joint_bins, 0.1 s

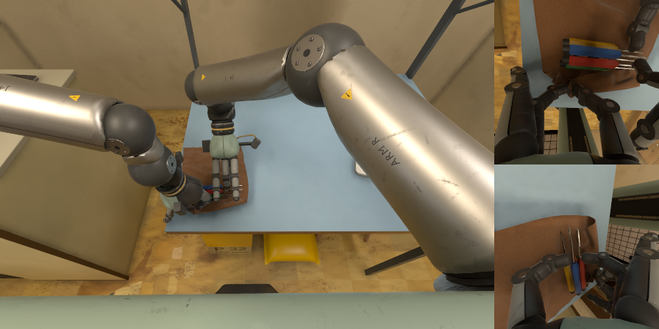R joints 100 -19 -137 57 -69 70 -26, 438 50 28, -62 -6 -78, -78 -4 62, 13, tips 0 -16 129, 23 97 134, 0 15 130, -23 102 129. L joints 105 39 -116 138 -63 -12 -79, 375 127 32, 12 -15 -98, 11 -98 16, 0, tips 0 0 143, 23 -84 143, 0 -16 145, -23 -86 142. Torso joints 679. Base. Camera 127 1 575, 57 -1 -82, -1 -100 0

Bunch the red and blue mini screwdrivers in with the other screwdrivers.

130 127 127 128 128 130 128 27 128 128 128 128 128 129 128 128 128 128 128 128 128 128 128 128 128 128 128 0 128 128 128 128 128 128 128 128 128 128 128 128 128 128 128 128
